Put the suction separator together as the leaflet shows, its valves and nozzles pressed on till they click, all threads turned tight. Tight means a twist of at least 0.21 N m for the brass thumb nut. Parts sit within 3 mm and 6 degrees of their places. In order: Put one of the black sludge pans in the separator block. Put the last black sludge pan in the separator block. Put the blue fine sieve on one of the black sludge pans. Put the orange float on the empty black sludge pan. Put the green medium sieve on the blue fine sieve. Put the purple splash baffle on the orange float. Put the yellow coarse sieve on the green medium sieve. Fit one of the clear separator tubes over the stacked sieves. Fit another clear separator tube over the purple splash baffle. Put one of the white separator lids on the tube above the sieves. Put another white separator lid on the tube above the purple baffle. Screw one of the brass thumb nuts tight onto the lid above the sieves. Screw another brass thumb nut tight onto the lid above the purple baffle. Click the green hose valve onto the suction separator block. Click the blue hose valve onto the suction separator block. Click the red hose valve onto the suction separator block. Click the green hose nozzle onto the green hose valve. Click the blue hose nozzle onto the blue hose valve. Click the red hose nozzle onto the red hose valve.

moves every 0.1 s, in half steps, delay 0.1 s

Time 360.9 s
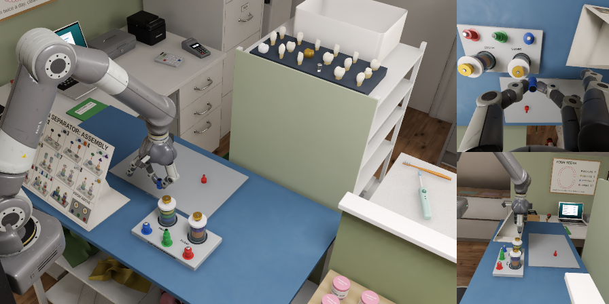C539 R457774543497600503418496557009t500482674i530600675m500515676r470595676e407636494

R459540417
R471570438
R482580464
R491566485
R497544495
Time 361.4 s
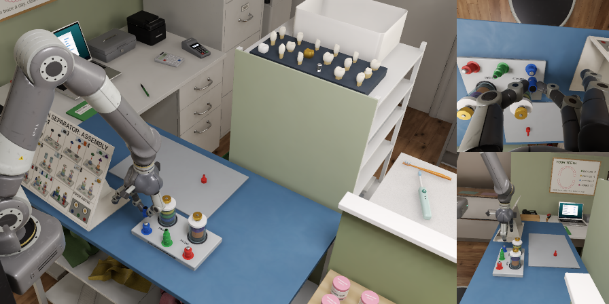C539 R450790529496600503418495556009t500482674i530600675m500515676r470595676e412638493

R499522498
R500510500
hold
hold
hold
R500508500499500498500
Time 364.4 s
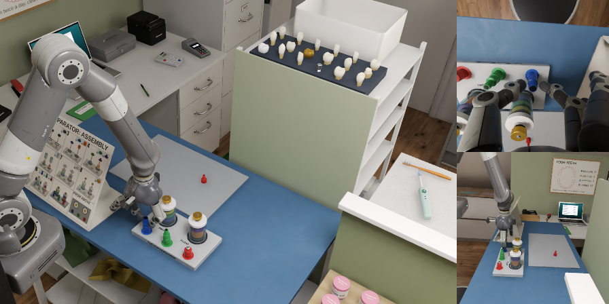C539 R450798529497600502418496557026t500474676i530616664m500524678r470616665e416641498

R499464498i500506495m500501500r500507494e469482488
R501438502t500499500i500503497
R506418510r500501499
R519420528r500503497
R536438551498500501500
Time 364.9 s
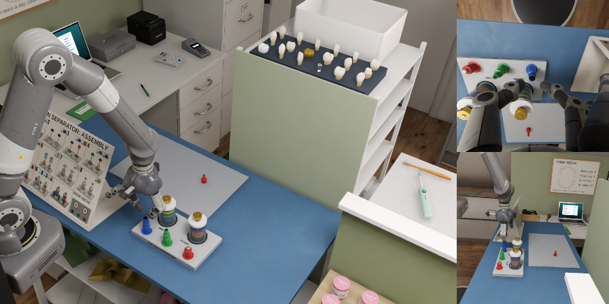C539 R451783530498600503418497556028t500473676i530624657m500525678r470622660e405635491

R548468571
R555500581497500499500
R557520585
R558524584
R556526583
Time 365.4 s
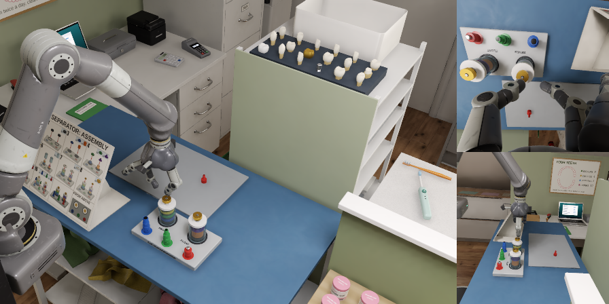C539 R465779551497600501417497556028t500473676i530624657m500525678r470622659e415643504

R556526580501498497500
R556526580
R555526581501500497500
R555528581501500497500
R556530580
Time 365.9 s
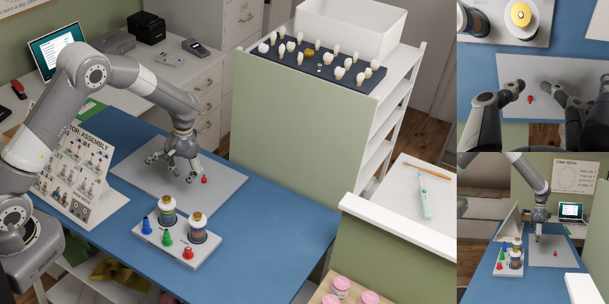C539 R479786571498600500417498556028t500473676i530624657m500525678r470622659e425656516

R555534579
R550538575502500496500
R541540559
R527536540501498497500
R514526519
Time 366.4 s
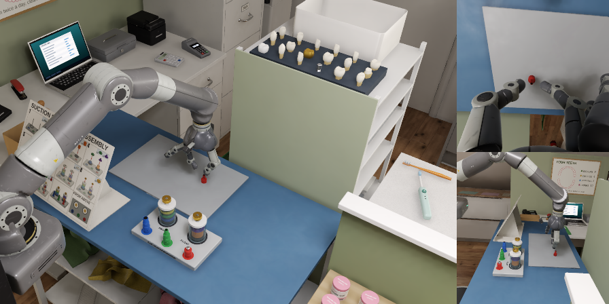C539 R493796592499600499417500556028t500473676i530624657m500525678r470622659e435680530

R507512507
hold
hold
hold
R500520500
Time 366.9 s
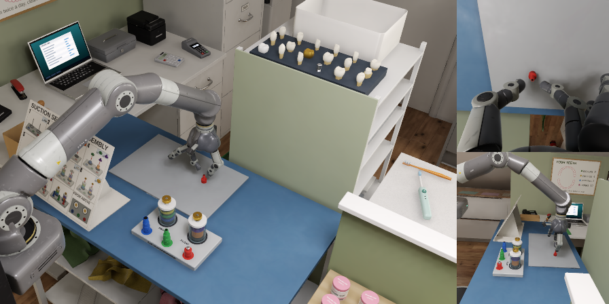C539 R495799594500600500417500555028t500473676i530624657m500525678r470622659e435682531

R500538500
R500542500
R500534500
R500520500
R500506500
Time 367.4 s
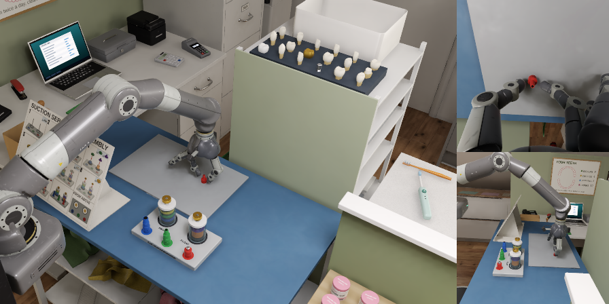C539 R495808594500600500417500555028t500473676i530624657m500525678r470622659e437687532

hold
hold
Rt500505500m500496500r500503498
hold
Rm500496500
Rt500505500m500496500
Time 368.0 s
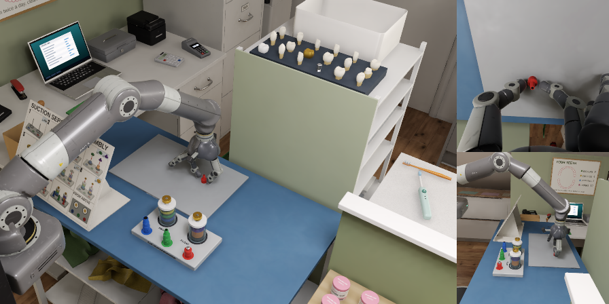C539 R495808594500600500417500555022t500476676i530624657m500522678r470624658e437687532

Rt500505500m500496500
Rm500496500
Rt500505500m500496500
Rt500505500m500496500
Rt500500501m500496500
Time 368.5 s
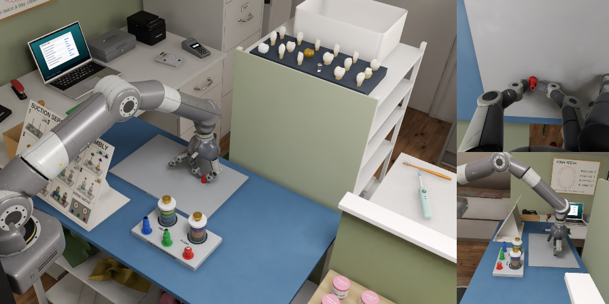C539 R495808594500600500417500555010t500483676i530624657m500516678r470625657e437687532

Rt500504498i500498502m500493497r500498502
R498490497i500496504r500495504
R499468491t500507497i500495504m500492497r500494505e488474496
R499444475i500494505r500494505
R494430452501502502500i500494505m500493498r500495504
R494432429502502503500t500505498i500495504m500492497r500495504
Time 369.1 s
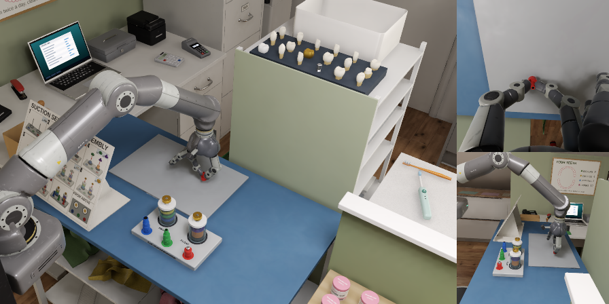C539 R494799590500600500417500555004t500485675i530619662m500513677r470618662e434677528

R493442415502500503500t500506498i500495504m500490496r500495503
R491452409500500504500t500507498m500489496r500496503
R490458407500500504500i500496502m500488495r500496503
R489464406501500506500t500508497m500487495r500497502
R490468403t500509497i500497502m500486494r500496502
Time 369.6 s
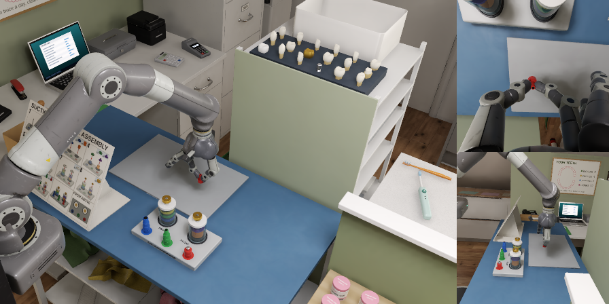C539 R492786569498600502417497556004t500485675i530613667m500512677r470612666e432661514

R490470400500502504500t500510496i500497502m500485493r500497502
R489470401500502504500i500496503m500483493r500497502
R489472401501500506500t500511496m500482492r500497502
R490474400501500506500t500512495i500497502m500481491r500497502
R492480399i500497502m500480490r500497502
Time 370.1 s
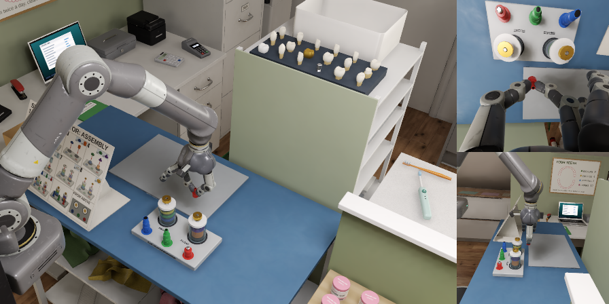C539 R489777539494600505417492556003t500486675i530607670m500512677r470607670e426646494

R489486399500502504500t500513494i500497502m500478489r500497502
R488500400501502506500t500514494i500496502m500477489r500497502
R491516402
R493540415502500503500t500515493i500497501m500475487r500497502
R495564438t500515493i500497501m500474486r500497501
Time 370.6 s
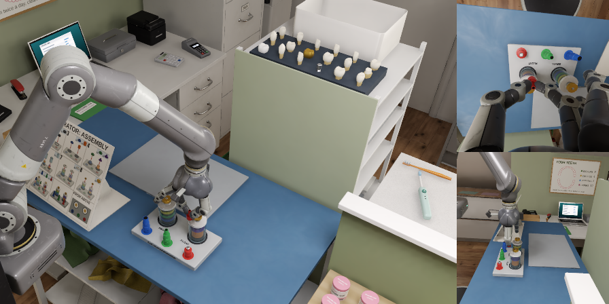C539 R486776514491599507418489556002t500487675i530603673m500512677r470603672e424641483

R497570460499500503500t500516493i500497502m500474486e538526500
R498560482i500497502m500473485r500497501
R498540497t500516493i500497502m500472485r500497502
R499520498i500497501m500471484r500496502
R499508498
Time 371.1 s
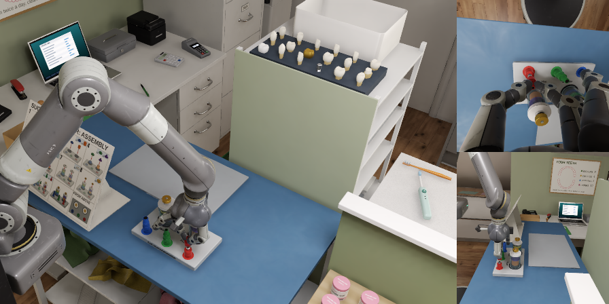C539 R485792505489599507418487556000t500488674i530598675m500511677r470599674e432647482

R500504500i500498501r500497501
hold
hold
hold
R501506502
R501512502497500499500
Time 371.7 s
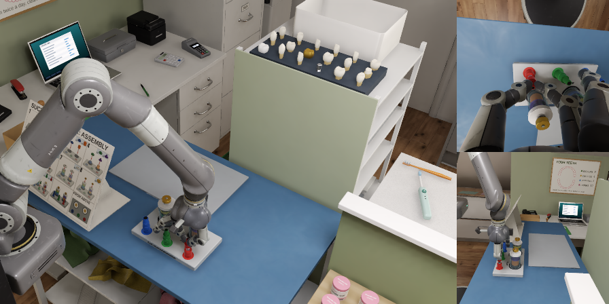C539 R485793505489599507418487556000t500488674i530596676m500511677r470595676e433648482

R501516502
R500518500498500501500
R499522498
R499528498
Ri500499500m500469483
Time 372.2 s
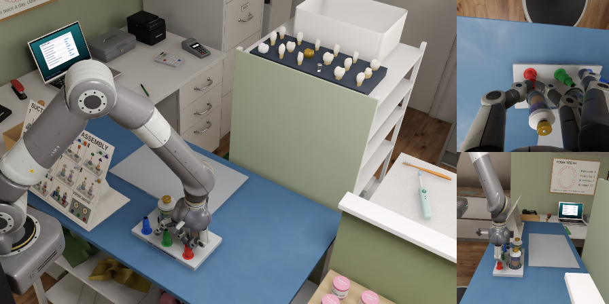C539 R485797505489599506418488556000t500489674i530595676m500511677r470595676e436650484

Rt500516493m500471485
R498508501
R498500501
R498498501
hold
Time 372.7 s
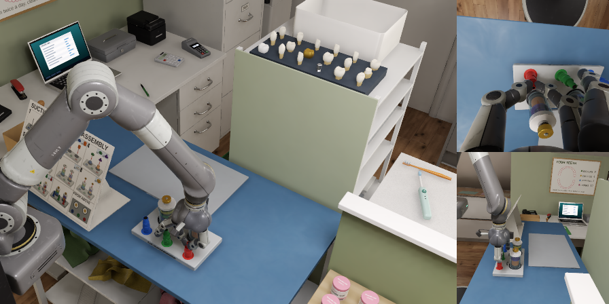C539 R485797505489599506418488556000t500489674i530594676m500511677r470595676e435650483

hold
Rt500509496m500485493
Rt500501500m500499500
Rt500498500m500501500
Rt500497500m500503500
Rt500497499m500503499
Rt500492500i500509496m500508499r500509496
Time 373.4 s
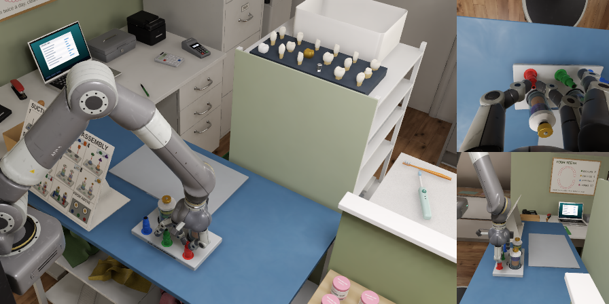C539 R485797505489599506418488556006t500485674i530594676m500515678r470595676e435650483

Rt500480501i500517491m500516500r500517491
Rt500475501i500517491m500516501r500517490
Rt500482501i500516489m500512501r500516489
Rt500493500i500514489r500514489
Rt500500501i500511491r500511491
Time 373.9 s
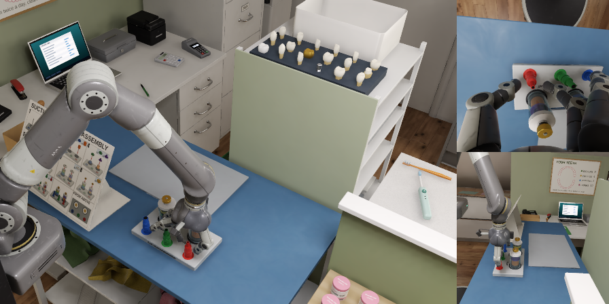C539 R485797505489599506418488556046t500463676i530617663m500532678r470617663e435650483

Rt500502500
Ri500504497r500504497
hold
R499486498
R499460498
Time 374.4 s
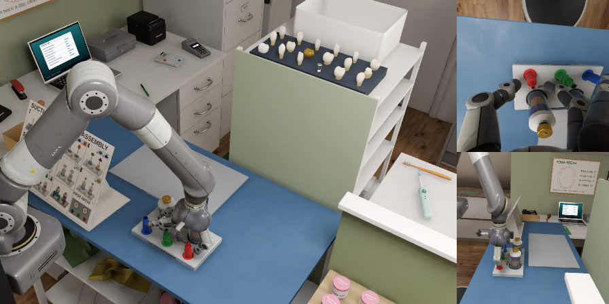C539 R485796505489599506418488556045t500464676i530625657m500533678r470625657e435649483

R494432494499500498500
R487410487497500495500
R481402477496500493500
R475404466494500490500
R473420463494500490500
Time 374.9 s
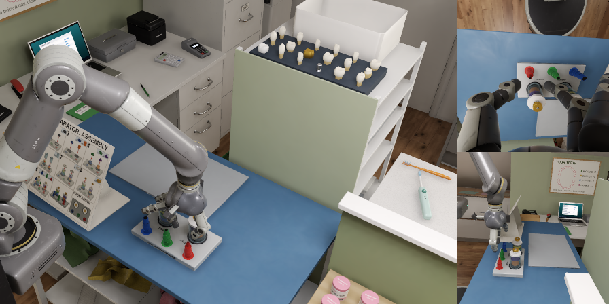C539 R482773499496600503418495557045t500464676i530625657m500533678r470625657e415636478

R476444468495500491500
R485468479497500495500
R495488491497500499500
hold
hold
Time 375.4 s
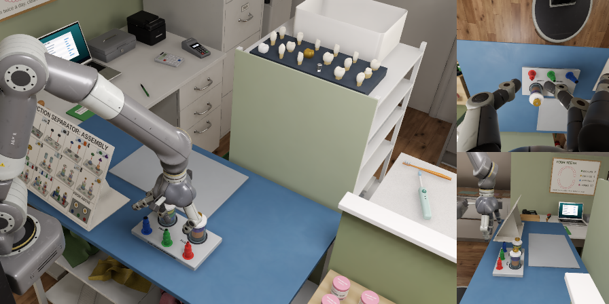C539 R478764495500600500418500557045t500464676i530625657m500533678r470625657e404632476

hold
hold
hold
hold
hold
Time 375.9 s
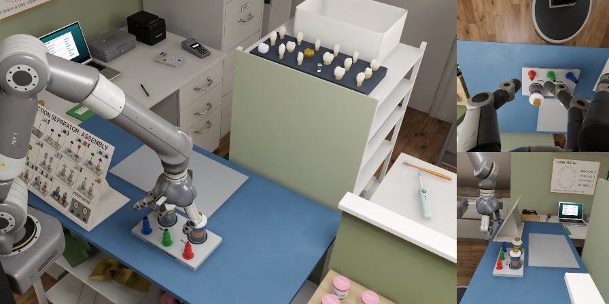C539 R478764495500600500418500557045t500464676i530625657m500533678r470625657e405632476

hold
hold
hold
hold
hold
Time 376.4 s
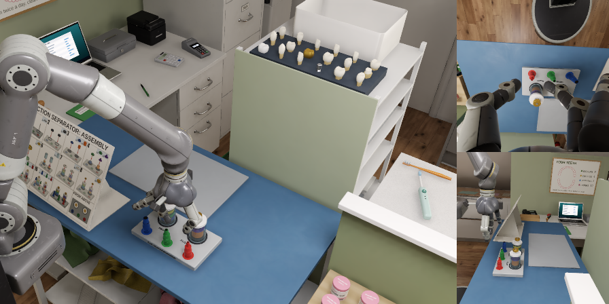C539 R478764495500600500418500557045t500464676i530625657m500533678r470625657e405632476

done
